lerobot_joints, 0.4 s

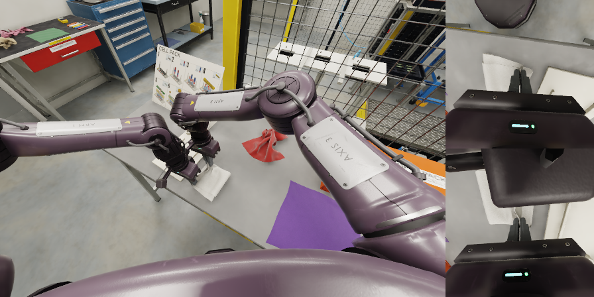R joints 94 -11 -124 56 -74 28 11, 501 12 40, -16 -14 -98, 56 80 -21, 3. L joints 91 35 -112 105 -58 3 124, 426 79 36, -6 -22 -97, 56 80 -21, 2. Torso joints 770. Base. Head -6 53. Camera 131 -6 623, 60 -6 -80, -10 -100 0
{"right_j1.pos": 94.0, "right_j2.pos": -10.8, "right_j3.pos": -124.0, "right_j4.pos": 55.8, "right_j5.pos": -74.1, "right_j6.pos": 27.6, "right_j7.pos": 11.2, "right_grip.pos": 3, "left_j1.pos": 91.4, "left_j2.pos": 35.1, "left_j3.pos": -112.4, "left_j4.pos": 105.0, "left_j5.pos": -58.0, "left_j6.pos": 3.1, "left_j7.pos": 123.9, "left_grip.pos": 2, "t1.pos": 770.5, "forward.pos": 0.0, "left.pos": 0.0, "turn_left.pos": 0.0, "pan.pos": -5.6, "tilt.pos": 52.7}

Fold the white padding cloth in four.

{"right_j1.pos": 93.0, "right_j2.pos": -11.8, "right_j3.pos": -125.4, "right_j4.pos": 52.9, "right_j5.pos": -73.8, "right_j6.pos": 28.5, "right_j7.pos": 9.6, "right_grip.pos": 5, "left_j1.pos": 90.6, "left_j2.pos": 34.0, "left_j3.pos": -112.6, "left_j4.pos": 102.2, "left_j5.pos": -57.5, "left_j6.pos": 3.6, "left_j7.pos": 122.5, "left_grip.pos": 0, "t1.pos": 770.5, "forward.pos": 0.1, "left.pos": 0.2, "turn_left.pos": 0.0, "pan.pos": -5.6, "tilt.pos": 52.7}
